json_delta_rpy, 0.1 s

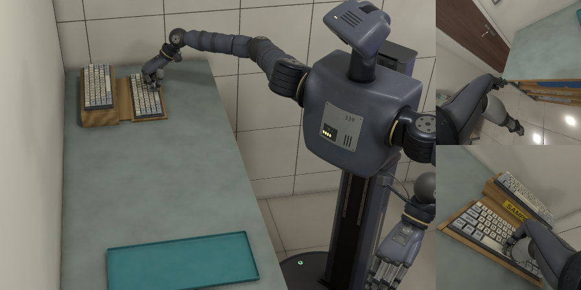R 94 -821 43, 0 1 -100, 80 -59 0, 0, tips 15 39 125, 17 49 125, 6 43 70, -10 40 62, -21 40 56. L 460 350 223, 0 0 -100, -100 0 0, 96, tips 15 12 123, 21 -106 124, 4 -106 125, -13 -107 122, -28 -104 102. Base. Camera 1396 694 1284, -59 -54 -61, -68 74 1

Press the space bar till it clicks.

{"right": {"position": {"x": -0.2, "y": -0.1, "z": -4.9}, "middle": {"middle_x": 0.0, "middle_y": 0.0, "middle_z": 1.1}}}
